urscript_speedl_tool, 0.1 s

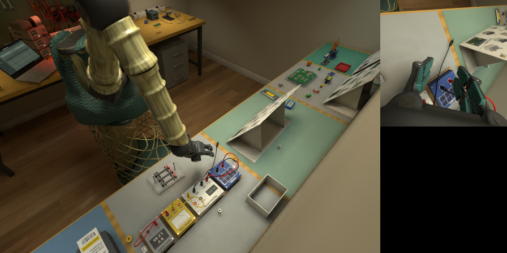R 42 767 543, 42 81 41, 90 -44 -4, 56. Base. Camera 893, -3 73 68, 100 3 0

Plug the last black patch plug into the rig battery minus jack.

speedl(in_tool([0.101, 0.006, 0.111, 0.07, 0.48, 0.49]), a=5)
rq_move(126)
set_base([0.000, 0.000, 0.00])
